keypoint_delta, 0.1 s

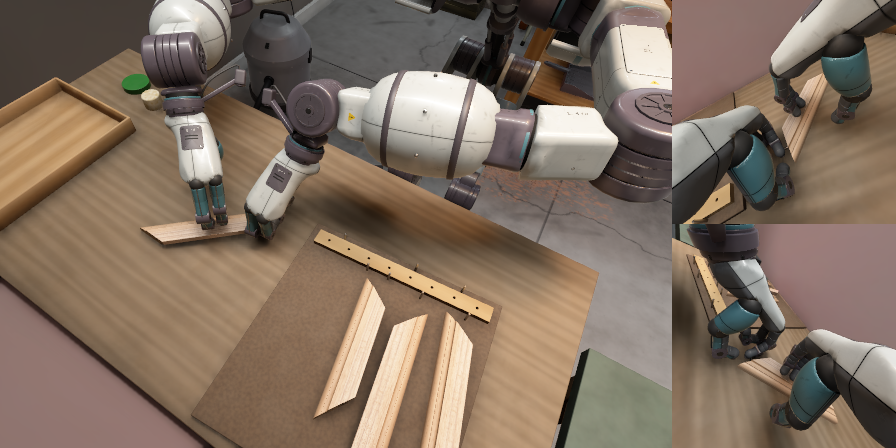R -202 603 453, 1 100 -9, 18 -9 -98, 52, tips 21 22 153, 30 94 154, 6 94 154. L -98 635 441, -4 99 16, 52 -12 85, 3, tips 24 -41 133, 27 -75 135, 9 -55 92. Base. Camera 640, 3 83 56, 100 -3 0

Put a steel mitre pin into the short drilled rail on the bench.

R500525493497497519499505510t500500500i500507501m500498501 L495506498503499504498501497t500501500i499496502m500500500 B500500500
